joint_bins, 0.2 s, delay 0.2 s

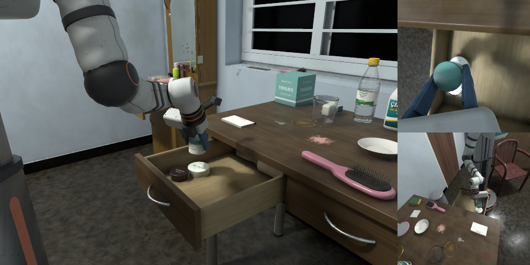R joints -19 20 95 7 -51 -150, 361 -345 731, 44 -15 -89, -37 -93 -2, 54. Torso joints 816. Camera -427 -505 1079, 91 20 -36, 21 -98 -2

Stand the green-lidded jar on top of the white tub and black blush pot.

134 121 111 124 139 125 110 128
